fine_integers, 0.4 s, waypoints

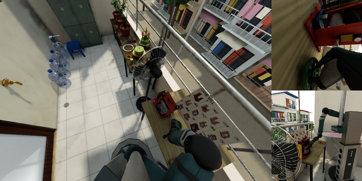R 129 548 14, 50 32 -80, -54 84 1, 11, tips 15 27 124, 15 63 126, 6 44 71. Base. Head 125 61. Camera -98 227 895, -28 40 -87, 82 57 0
12920,54773,1350,-7038,24226,2405,1121,1513,2707,12417,1519,6272,12557,610,4384,7069,0,0,0,21819,10638

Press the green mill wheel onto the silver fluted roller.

12842,54634,1155,-8006,21290,3838,0,1505,2943,12428,1551,5962,12505,599,4365,7119,-8,0,10,21802,10637
